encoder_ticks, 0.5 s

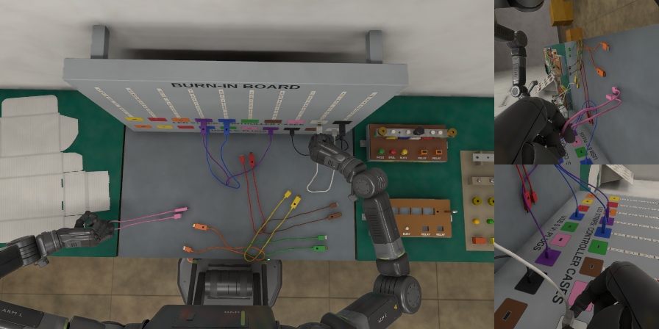R joints 19 52 -18 98 88 -45 -105, 535 -295 187, 81 1 -58, -1 100 0, 3, tips 16 34 124, 16 60 125, 7 45 63, -10 43 56, -22 42 51. L joints -38 122 -35 112 -138 -56 126, 286 357 163, 73 -34 -59, 42 91 0, 16, tips 17 -25 107, 17 -69 108, 6 -44 74, -10 -40 66, -21 -39 59. Torso joints 383. Base. Camera 308 -67 1275, 13 -1 -99, 1 -100 1
2264,2640,1843,3165,3054,1541,856,3,16,34,124,16,60,125,7,45,63,-10,43,56,-22,42,51,1619,3439,1652,3322,477,1408,3483,16,17,-25,107,17,-69,108,6,-44,74,-10,-40,66,-21,-39,59,383,0,0,2048

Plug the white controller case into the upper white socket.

2308,2634,1810,3150,3014,1515,859,0,21,65,109,22,30,109,7,45,63,-10,42,57,-22,42,51,1619,3439,1653,3321,476,1408,3483,16,16,-25,107,17,-69,108,6,-44,74,-10,-40,66,-21,-39,59,383,0,0,2048
